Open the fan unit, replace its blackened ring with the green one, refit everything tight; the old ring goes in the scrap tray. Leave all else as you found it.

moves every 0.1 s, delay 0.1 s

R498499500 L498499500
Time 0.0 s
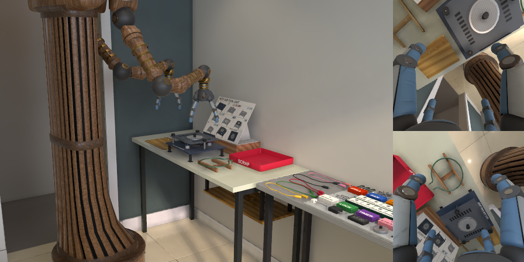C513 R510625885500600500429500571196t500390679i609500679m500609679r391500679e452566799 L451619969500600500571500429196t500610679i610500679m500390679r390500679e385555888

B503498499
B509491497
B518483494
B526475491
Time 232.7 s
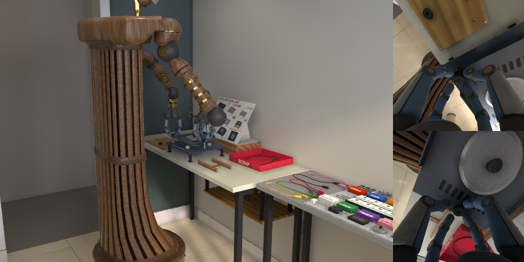C513 R512665916501600500590499544040t500471679i529500678m500530678r471500679e527610815 L458665955499600499558501581040t500529679i529500679m500470679r470500679e413548999

R499499499500449501500 L499500499501449500500
R500499499500449501500 L499500499501449500500
R500499499500450501500 L500500499501450500500
R500499499500454501500e524471510 L500500499501454500500
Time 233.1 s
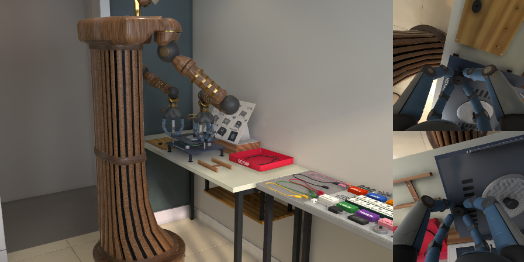C513 R512665916501600500540500591040t500471679i530500678m500530678r471500679e544594818 L458665955499600499492501600040t500529679i529500679m500470679r470500679e395567999

R499500499500457501500 L499500499501458499500
R499500499500456500500 L499500499500457499500
R499499500501452500500 L500499499500452500500
R500499500500453501500 L499499499501452500500e479533475
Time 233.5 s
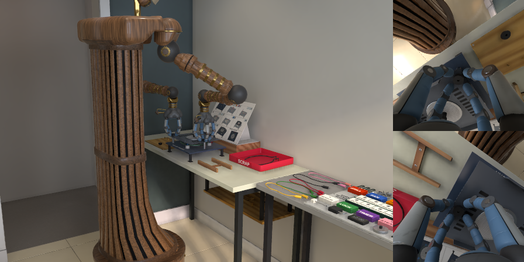C513 R512666916501600500462500592040t500471679i530500678m500530678r471500679e555580823 L458665955500600499423501564040t500529679i529500679m500470679r470500679e381583999

R500499499500457500500 L499500499501456500500
R500499499500458500500 L500500499500458500500
R499499499500454501500 L499500499500455500500
R499499499500450501500 L499500499501451500500
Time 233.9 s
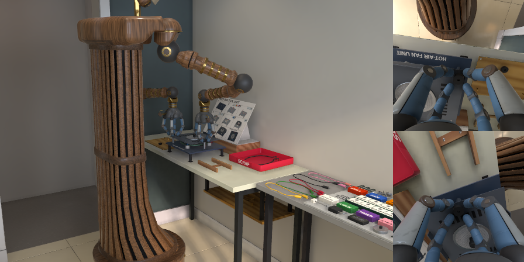C513 R512665916500600500411500546040t500471679i530500678m500530678r471500679e563565831 L458665955501600499400501499040t500529679i529500679m500470679r470500679e370598999

R500499499500449500500 L499499499501449500500
R500499499500449500500 L499499499501449500500
R499499499500449500500e506464529 L499500499500449500500
R499499499500449500500 L499500498500449500500
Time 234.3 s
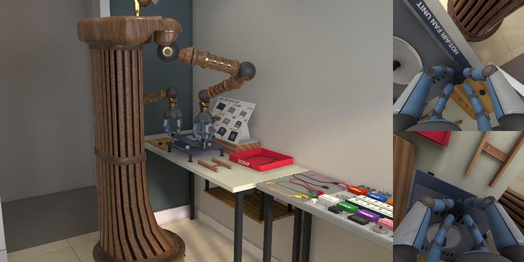C513 R512665916500600500402500479040t500471679i530500678m500530678r471500679e568550842 L458665955501600500424501435040t500529679i529500679m500470679r470500679e362612993

R499499500500449500500 L500499499501449501500
R499499499500449501500 L500499499501449501500
R500499499500449501500 L499500499501450500500e501518458
R500499500500454500500t500503500i498500500m500498500r503500500 L499500499501454500500t500497500i497500500m500503500r503500500
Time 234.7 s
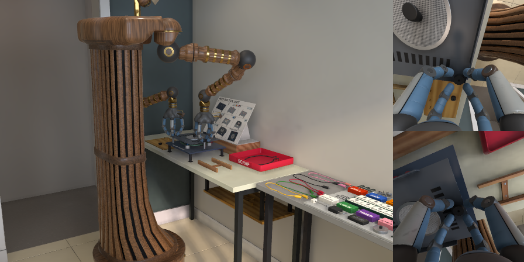C513 R512665916500600500447500415040t500471679i530500678m500530678r471500679e570534855 L458665955500600500494500400040t500529679i529500679m500470679r470500679e360623973

R499499500500472500500t500508500i492500500m500492500r509500500 L499499499500472500500t500491500i491500500m500508500r509500500
R499499499500491500500t500511500i489500500m500489500r511500500e500502499 L499499499500491500500t500489500i489500500m500511500r512500500e502500502
Rt500502500i498500500m500497500r502500499e502512489 L499500499500500500500t500497498i496500498m500504498r504500498e502496512
R499500499500507500500t500505497i492500496m500492496r509500495e502515486 L499500499500507500500t500492495i488500493m500512493r512500493e502495514
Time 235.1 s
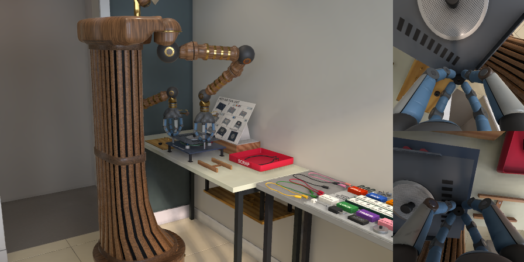C513 R512665916500600500490500401025t500478679i523500679m500523679r478500679e569528861 L458665954500600500538500408025t500522680i522500679m500477679r477500680e359626964

R499500499500527500500t500512492i482500489m500483489r519500488 L499500500501527500500t500485490i479500486m500520487r521501486
R499500499500546500500t500520488i473500483m500474483r528500483 L499499500500546500500t500487493i482500490m500517491r518500490
R499499499500553500500t500518490m500476486r525499485 L499498499500553500500i483501491m501516492r518499490
R500499499500553500500i476501485 L499498500500554499500t500486492i481502489m502518490r521498488
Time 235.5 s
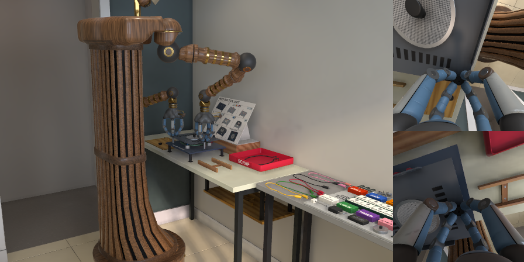C513 R512666917500600500444500417021t500480677i521499677m501520676r481501677e570538852 L458666954500600500490500400021t500520677i520499677m498480676r479501677e360621976

R499499499500553500500t500516491m498477487r523497486 L499498500500554500500t500484491i478502487m502521488r524498486e509473547
R499498498500554499500i476502485m498477486 L499498500500554500500t500483490i477502486m502522487r525498485
R499499498500554499500 L499498500499554500500r524498485
R499499499500553500500 L499498500499554500500i477503486
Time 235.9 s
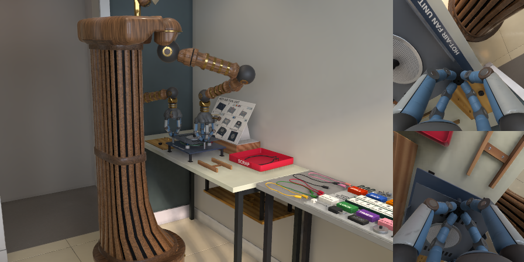C513 R512666917500600500401500486020t500480677i521499677m501520677r481501677e567554838 L458666954500600501420501440020t500520677i520499677m499480676r480501677e364609997

R499499499500553500500 L499498500500554500500
R499499499500552500500 L499498500500553500500
R499499499500547500500 L500498500499548500500e519471527
R498499499500543499500i476503485m498477486r523496486 L500498500499544500500
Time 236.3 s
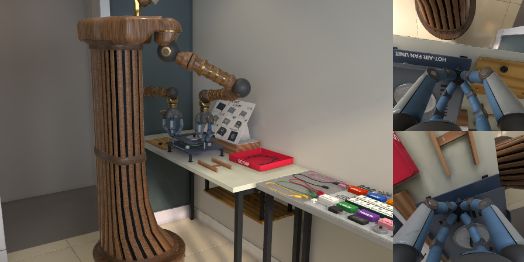C513 R512666917500600500422499562020t500480677i521499677m501520677r481501677e560572827 L458666954500600500401500517020t500520677i520500677m499480676r480501677e375592999

R498499499500541499500 L499498500499542500500
R498499499500541500500e481528489 L500498500500541500500
R498499499500541500500e485522492 L500498500500542499500
R498499499500545500500e481524493 L500498500500547499500
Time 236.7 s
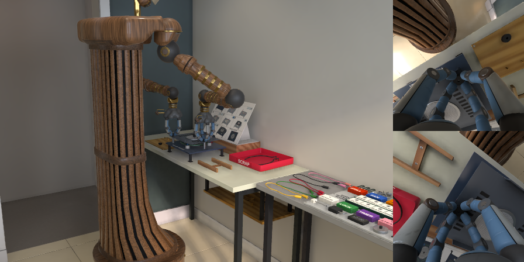C513 R512666916500600500475500597020t500480677i521500677m500520677r481501677e551585820 L458666954500600500432500573020t500520677i520500677m499480676r480501677e385579999

R498499499500550500500 L500498500500551500500i477504485m502521487r524497485
R498499499500553500500 L500498500500553500500
R498499500500553500500 L500498500499554500500e538456511
R498499500500553500500 L500498500499554500500
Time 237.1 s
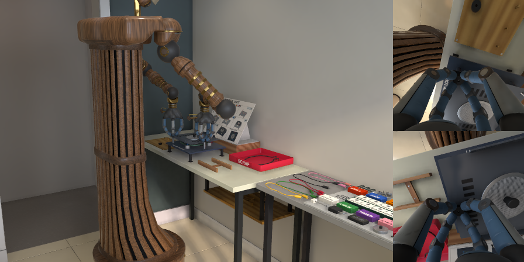C513 R512666916500600500551500586020t500480677i521500677m500520677r481500677e539599816 L458666954500600500504500600020t500520677i520500677m500480676r480500677e401561999

R499499500500554499500 L500498500500554500500
R499499500500553499500t500517490i476503485m498478486r523495486 L500498500500554500500
R499499500500553499500e454530504 L500498500500554500500
R499499500500553499500 L500498499500554500500
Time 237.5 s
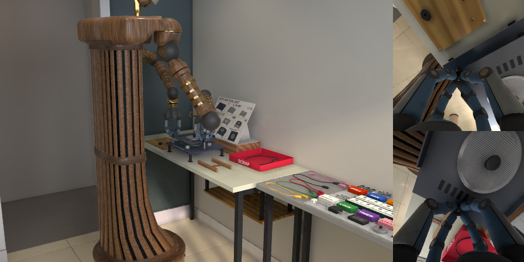C513 R512666916499600500598501520020t500480677i521500677m500520677r481500677e519616814 L458666954500600500576500565020t500520677i520500677m499480676r480500677e419543999

R499499500500553499500 L500498499500554500500
R499499500500554499500 L500498499500555500500
R499499500500551499500 L500498499500552500500i477506486m504521487
R499499500500532499500 L500498499500533501500
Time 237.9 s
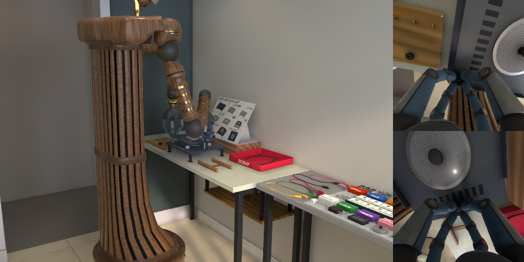C513 R512666916499600500581501442020t500480677i521499677m501520677r481501677e496627818 L458666955500600501599500488020t500519677i519497676m497480676r480503677e439526999

R500499500500512499500 L500498499500512501500i478509486m508521487r524494485
Ri476506485m495478487r522492487 L499498499499503500500
Li478511486m509521487r524492485
hold
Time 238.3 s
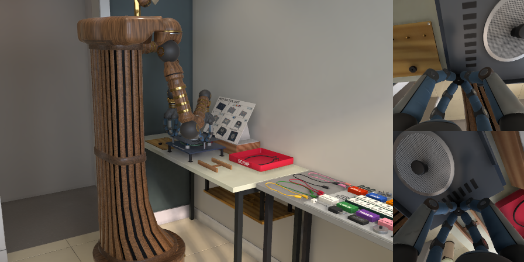C513 R512666916499600499568500427020t500480677i520498677m502520676r481502677e489630821 L458666955500600500595500469020t500520677i519497676m496480676r480503677e446520999

Rt501517490i476508485m494478487r523491486
Li478512486m510521487r524491485
L500497499
hold
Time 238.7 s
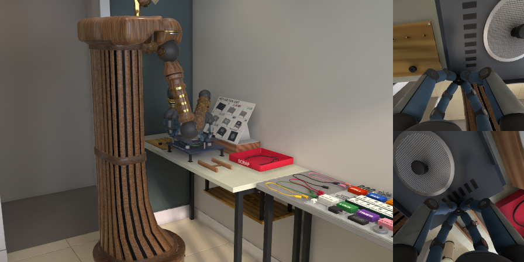C513 R512666916499600499568500427020t500480677i520498677m501520677r481501677e489630821 L458666955500600500595500469020t500520677i519498676m497480676r480503677e446520999

Rt501517490i476508485m494478487r523490486 L499497498t499484490i478512486m510521487r524490485
hold
hold
R499499499501499499500t501514492i481504489m496482490r519495489 L500497499
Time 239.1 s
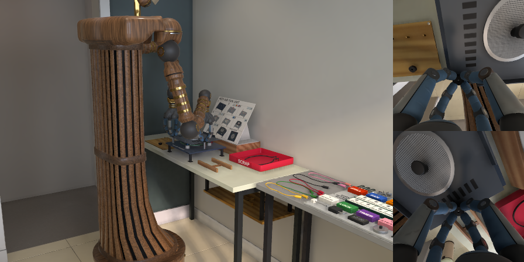C513 R512666916499600499568500427020t500480677i520499677m501520677r481501677e489630821 L458666954500600500595500469020t500520677i519500677m498480676r480502677e446520999

R499499499501498499500t500505497i492503496m498493496r507497496
R500499499500497500500t500499500i501500500m501500500r500501500
R500499500500494500500t500499500m500501500r499500500
R499499500500479500500t500498500i502500500m500501500r499500500 Lt499484491m510521487r524490485
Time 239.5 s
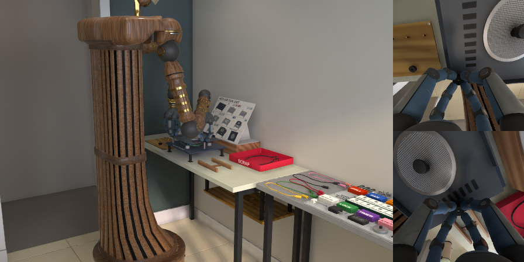C513 R512666916500600500570500429022t500479677i521499677m501521677r480501678e490629820 L458666954500600500595500469020t500519677i519500677m498480676r480501677e446520999

R499499499500462500500m500502499r499500499
R500500499501454500500t500495500i505500500m501504500r495500500
R500500499501452500500t500494500i506500500m501506500r493500500
R499499499500452501500t500494501i505501501m500506501r493500501e548475494
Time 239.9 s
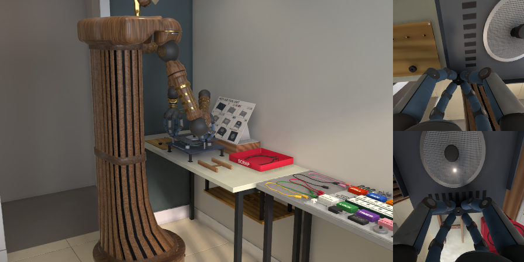C513 R512666916500600500598499481030t500475678i525499677m501525677r476501678e503624817 L458666954499600500595500469020t500519677i519501677m498480677r480500677e446520999

R499499499500453501500m499504501
R499500499500453501500r498500501 Lt499484490i477510485m510522486
R499500499501453501500i501500501
R500499499501453501500
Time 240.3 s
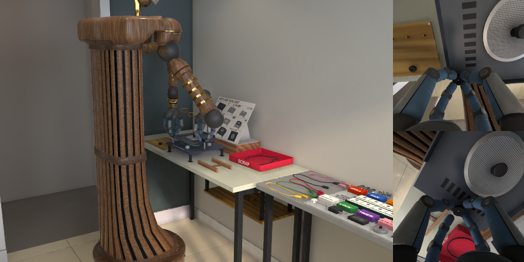C513 R512666916500600499585500552039t500471678i529500678m500529678r470500679e523613815 L458666954499600500595501469020t500519677i519501677m499480677r480500677e446520999

R499499499500453501500
R499499499500453500500e539465509
R500499499500453500500 Lt499484490i477508485r523493485
R499499499500453501500
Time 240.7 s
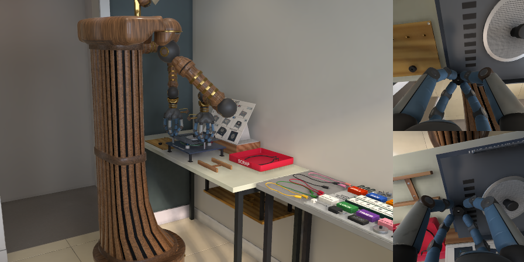C513 R512666916501600500528500596039t500471679i530500679m500529678r470500679e541598817 L458666954499600500595501469020t500519677i520502677m500480677r480499677e446520999

R499499500500456501500t500502501i497500500m500499501r503499500
R499499499500472501500t500508500i491500500m500493501r508500500
R499499499500490501500t500511500i488500500m500489500r512500500
R499499499500499500500t500503498i496500498m500496498r504500498
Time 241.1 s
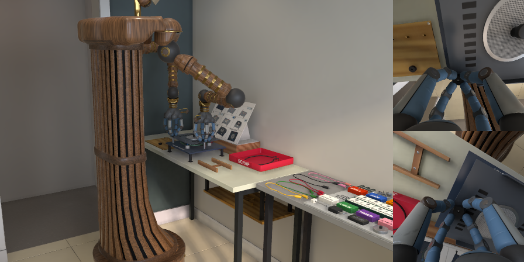C513 R512666916500600500476500597032t500475679i525500679m500527679r474500679e552585821 L458666954499600500595501469020t500519677i520502677m500480677r480499677e446520999

R500500499500505500500t500508495i487500493m500487493r513500493 Lt499484490i477507485r523494485
R499500500501521500500t500515491i478500486m500479487r522499486
R499499500501534500500t500519490i473500484m500474485r527499484
R499498499500525500500i474502484r525499485
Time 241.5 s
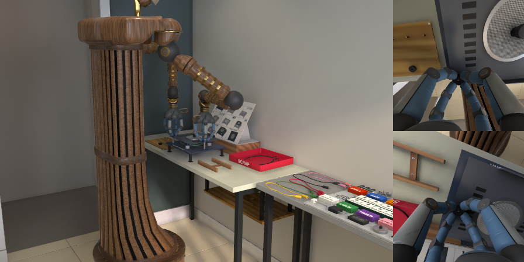C513 R512666916500600500497500600021t500480677i520498677m502520677r480501677e550588820 L458666954499600500595501469020t500519677i520502677m500480677r480500677e446520999

Rm496477486r523496486 Lt499484490i477506485r523495485
Rt500516491i474505484m494477486
Ri474506484m493477486r523493486
R498498500500501500500t500512493i480504489m496482490r517496490 Lt499488493i482503490m507517490r518496490
Rt500504498i493502497m498494497r506498497 Lt500496498i494502497m502506497r506499497e497501501
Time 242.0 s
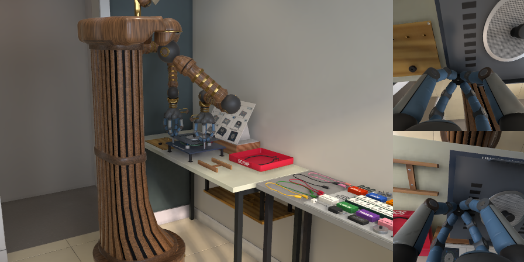C513 R512666916500600500511500599020t500481677i520497677m504520677r481503677e546593818 L458666954499600500595501469020t500519677i520501677m500480677r480500677e446520999

R499498500500502500500t500499500i501500500m500501500r500501500 L499497499500502500500t500501500i501500500m500499500r499500500e494503503
Rt500499500i501500500m500501500r499500500e501498502 Lt500502500i501501500r499500500e496501502
Rt500499500i502500500m500502500r499500500 Lt500502500i501501500m501499500r498500500
R499499499t500498499i502501499m500502499r498499499 Lt500502499i501501499m501499499r498500499
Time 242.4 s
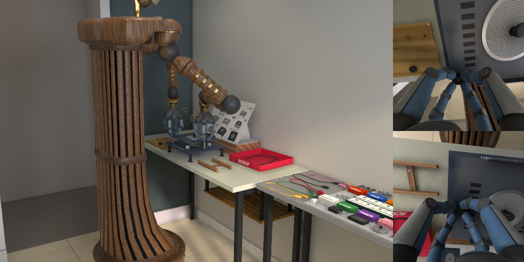C513 R512666916500600500513500599024t500479678i522496678m504522677r479504678e546593818 L458665954499600500595501468024t500521677i522500678m499477678r479500677e444521999

Rt500494499i506501499m499506500r494499499 Lt500506501i506500500m500494500r494500500
Rt500491500i508502500m498508501r490497500 L499500500t500508501i509500500m500491501r492500501
Rt500493502i507502502m497507502r492497502 Lt500507502i508499501r492500502
Rt500496502i505502502m497505502 Lt500505501i505499501m500496501
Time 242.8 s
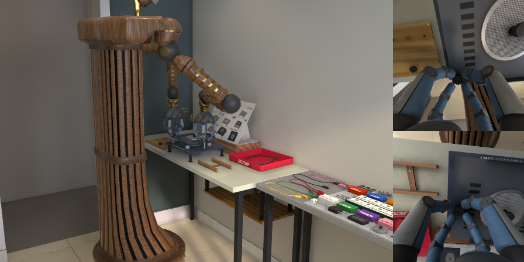C513 R512666916500600500513500599034t500473677i526497677m503526677r474503677e546592818 L458665954499600500595501467034t500526678i527501677m500473677r474500677e444521999

Ri503502501
Rt500499500
Rr499499500
L499500500
Lr499500500
L498500500
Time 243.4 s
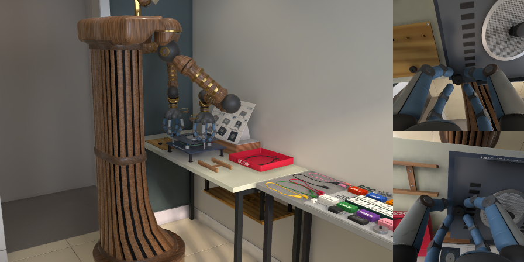C513 R512666916500600500513500599043t500468679i532500679m500531679r469500679e546592818 L458665954499600500595501467043t500531679i531500678m500469678r469500678e444521999

hold
hold
hold
R499488500500503499500 L499492500501495500500e488503508
R500476498500509499500 L499485500501488500500e474507515
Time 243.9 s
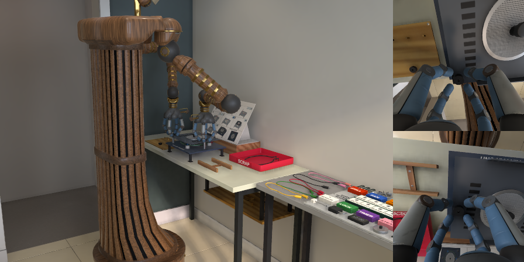C513 R512666916500600500513500599043t500468679i532500679m500531679r468500679e546592818 L458665954499600500595501467043t500531679i531500678m500469678r468500679e444521999

R507471490500519500500 L499486500500477499500e470511515
R516472480500528500500 L498492499500467499500e469517515
R525481470500535500500e495494463 L498494500500460500500e467523513
R531493463500538500500e494491457 L498494500500457500500e464526512
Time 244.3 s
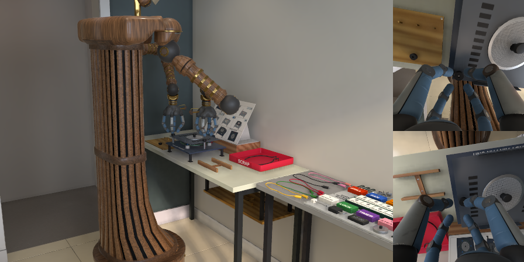C513 R516654912500600500540500592043t500468679i532500679m500531679r468500679e543593812 L458660955500600500600500501043t500531679i531500678m500469678r468500679e431526999

R533498461500538500500e483499454 L498494502500455500500
R532499462500537500500 L496495504500452500500
R527499467499534500500e477506467 L494496506501450500500
R521499474499528500500e493492476 L494497507501449500500
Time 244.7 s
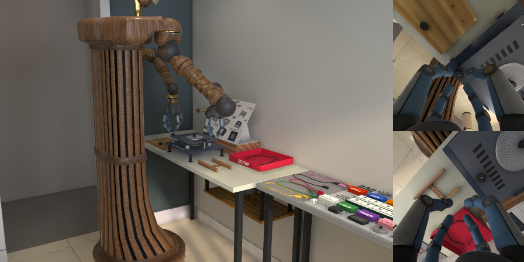C513 R530652895500600501584500554043t500468679i532500679m500531679r468500679e535593791 L457658956499600499575501566043t500531679i531500678m500469678r468500679e413539999

R512500485499516500500e503488488 L494498508500447500500
Re504494498 L495498507500446500500
L494498507501445500500
L493499507501445500500
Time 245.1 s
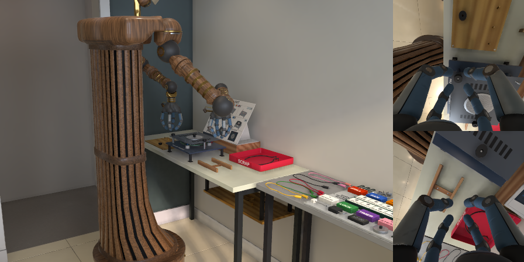C513 R536652887499600500596500529043t500468679i532500679m500531679r468500679e533590784 L455657959499600499513501599043t500531679i531500678m500469678r468500679e393555999

L494499507501445500500
L494499506501444500500
L494499506501444500500
L494499507500446500500
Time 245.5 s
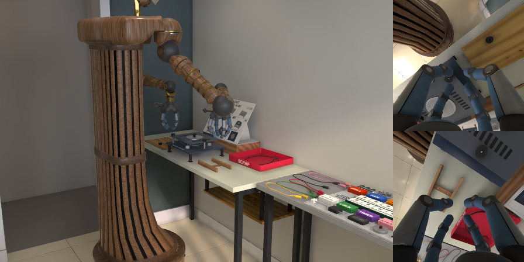C513 R536652888500600500595500530043t500468679i532500679m500531679r468500679e533590784 L453656963500600499425500566043t500531679i531500678m500469678r468500679e373573999

L494500507500451500500e474528476
L495500506501456500500e481524478
L495500506501457500500
L494499506501454500500
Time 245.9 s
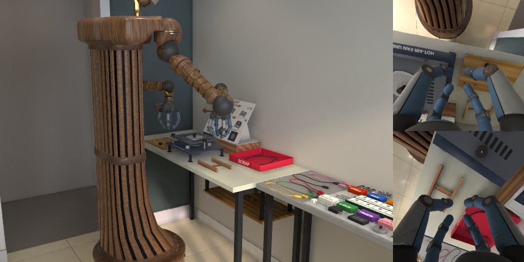C513 R536652888500600500595500530043t500468679i532500679m500531679r468500679e533590784 L451656966500600499400500495043t500531679i531500678m500469678r468500679e360587999

L494499506501453500500
L494500506500454500500
L494500507500457500500e489517477
L494500508501460501500e495495503
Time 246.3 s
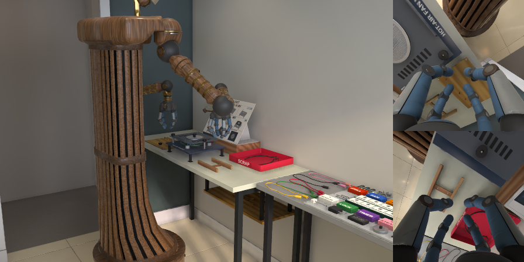C513 R536652888500600500595500530043t500468679i532500679m500531679r468500679e533590784 L448656969501600499429500430043t500531679i531500678m500469678r468500679e350601999

L491500512501467501500e494479519
L486500519500476500500e485474519
L479501528500485499500e472476508
L472502537500494499500e463475500
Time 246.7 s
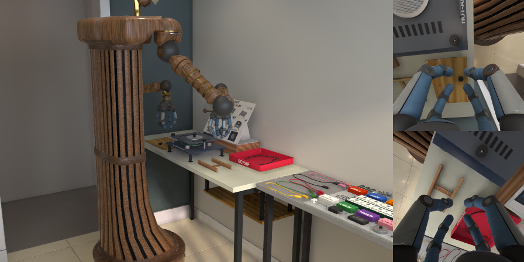C513 R536652888500600500595500530043t500468679i532500679m500531679r468500679e533590784 L446656974500600501469501405043t500531679i531500678m500469678r468500679e346594999

L471511538
L476526533500500500500
L484540523
L492548511
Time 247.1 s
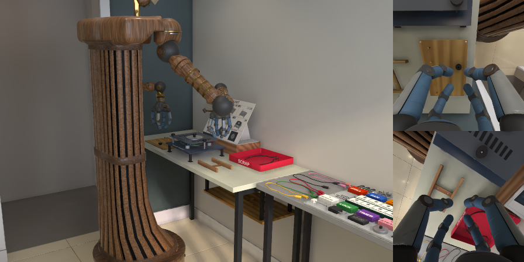C513 R536652888500600500595500530043t500468679i532500679m500531679r468500679e533590784 L434662991500600500478500402043t500531679i531500678m500469678r468500679e330585999

L498547502
L500538499
L500524498
L499509498
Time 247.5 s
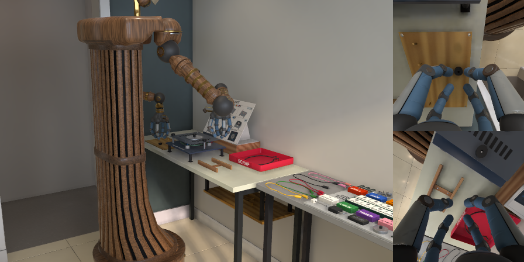C513 R536652888500600500595500530043t500468679i532500679m500531679r468500679e533590784 L432682995500600500478500402043t500531679i531500678m500469678r468500679e330590999

L499501499
hold
hold
hold
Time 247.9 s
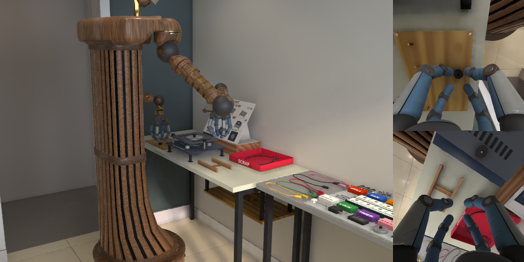C513 R536652888500600500595500530043t500468679i532500679m500531679r468500679e533590784 L432685995500600500478500402043t500531679i531500678m500469678r468500679e330591999

hold
L501499499
hold
R500500499
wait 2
R499499499 L499506499
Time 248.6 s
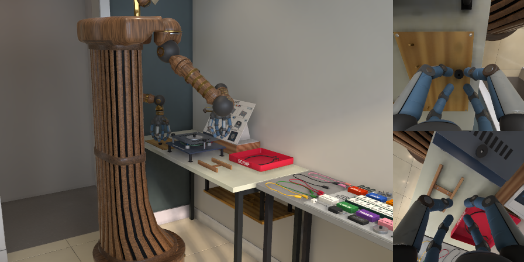C513 R536652888500600500595500530043t500468679i532500679m500531679r468500679e533590784 L432685994500600500478500402043t500531679i531500678m500469678r468500679e331591999

L499512499
L499514499
L499512500
L499507500
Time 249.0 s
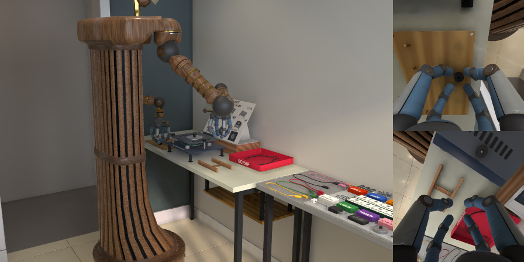C513 R536652888500600500595500530043t500468679i532500679m500531679r468500679e533590784 L432689994500600500478500402043t500531679i531500678m500469678r468500679e331592999

L499504499
L499502499
L500501499
hold
